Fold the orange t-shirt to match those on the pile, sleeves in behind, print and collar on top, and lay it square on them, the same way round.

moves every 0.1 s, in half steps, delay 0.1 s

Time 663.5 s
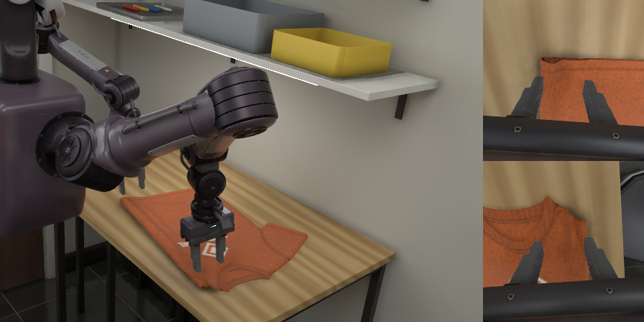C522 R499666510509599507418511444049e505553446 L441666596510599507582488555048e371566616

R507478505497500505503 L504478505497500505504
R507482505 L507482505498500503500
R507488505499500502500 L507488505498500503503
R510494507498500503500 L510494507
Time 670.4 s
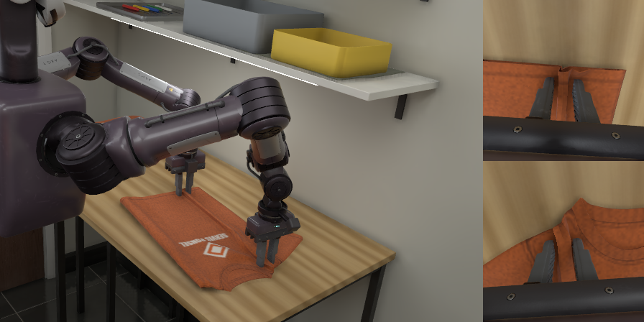C522 R533677533501600500417501444022e514562474 L475677619501600500583499556022e406577605

R493502495500500500495 L491504496500500500495
R492502494
R492502494500502500495 L492504497500500500494
R493502495 L491504496
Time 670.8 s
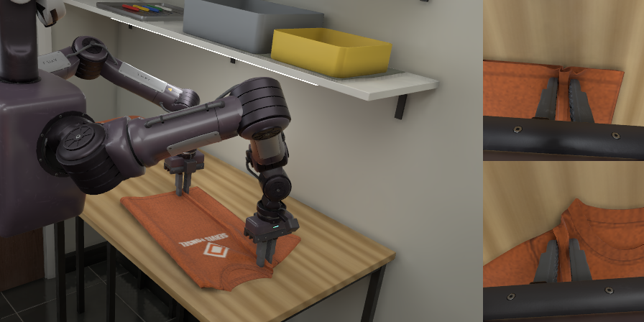C522 R532677532500600501417501444007e514562473 L474677618500600500583500556008e406577605

R493502495499500502495 L491504496
R493502495 L491504496500500500495
R493502495498500499500
R492502494 L492504497
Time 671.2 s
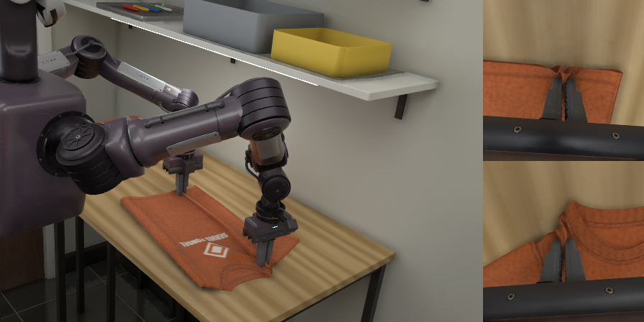C522 R532677532500600501417500444004e514562473 L473677618501600501583499556003e404577606

R492502494 L491504496499500502500
hold
R493502495 L492504497
hold
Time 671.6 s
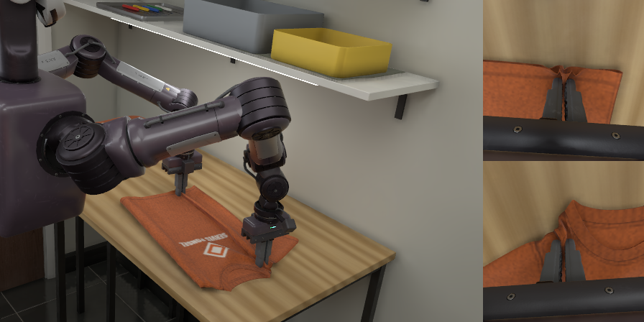C522 R531677531501600500417501444004e514562473 L473677618500600500583500556003e404577606

hold
hold
R495500497 L494500498
R493496495499500502500 L491496496
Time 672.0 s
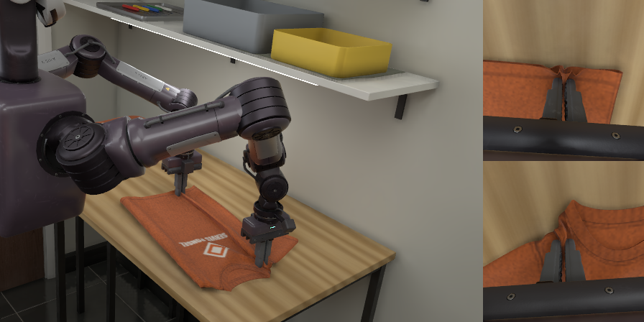C522 R531677531501600500417501444004e513562472 L473677617500600500583500556003e404576606

R490488493 L489490495499500502500
R489482492499500502500 L489482495
R489476492499500502500 L486476492499500502500
R487474491499500502500 L486474492
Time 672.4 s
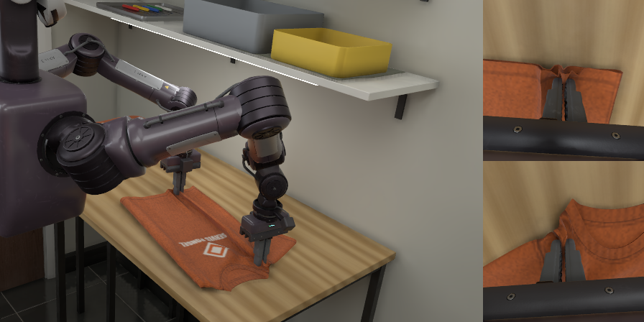C522 R529675530499600500417499444004e513560470 L471675616499600500583501556003e402574607

R487472491499500502500 L486472492499500502500
R484472491498500503500 L484472491498500503500
R484472491 L484472491498500503500
R486472492499500502500 L484474491498500503500
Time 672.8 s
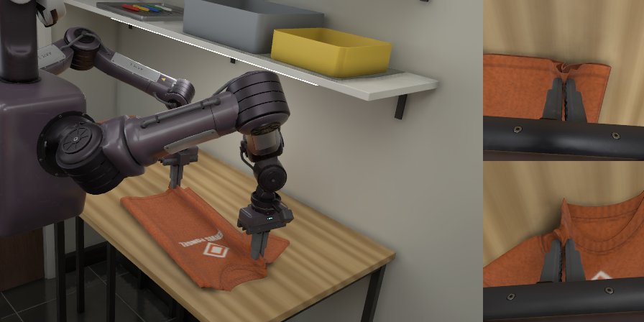C522 R527670528498600499417497444004e512558468 L468669615498600499583503556003e400572607

R489476492498500503500 L487476494
R490480493 L489480495499500502500
R492486494 L491488496
R492490497 L492492497
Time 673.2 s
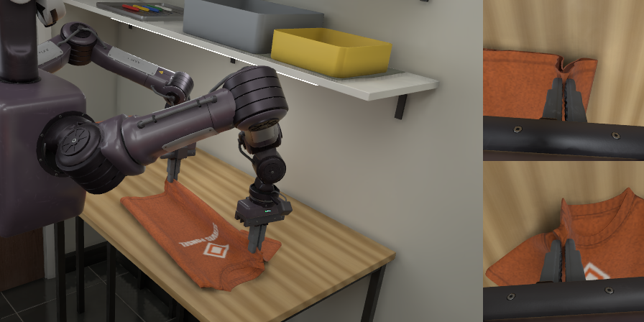C522 R525664526496600498417495444004e511555465 L466664613496600497583505556003e398568608

L494494498
R498496499
hold
hold
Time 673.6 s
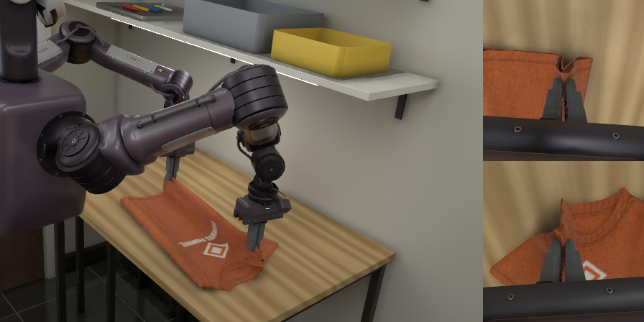C522 R524663526496600497417495444004e510555465 L465663613496600497583505556003e398568608

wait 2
R494494498 L494496498
R491488496 L491490496
R486480492499500502500 L486480492499500502500
R481474489 L481474489
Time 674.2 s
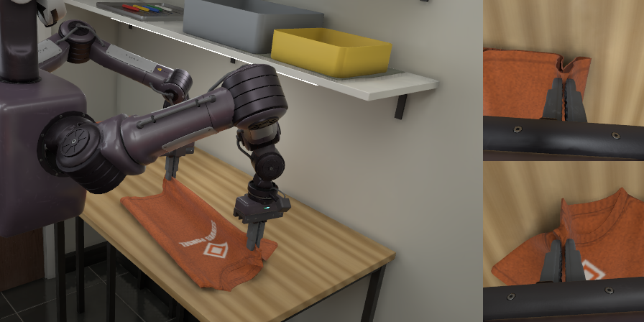C522 R524662526496600497417495444004e510554464 L465662613496600497583505556003e397567608

R478470487499500502500 L478470487499500502500
R476464483 L476464485499500502500
R473462483498498503500 L473462483498500503500e485472494
R471460482 L471460482498500503500e485462490
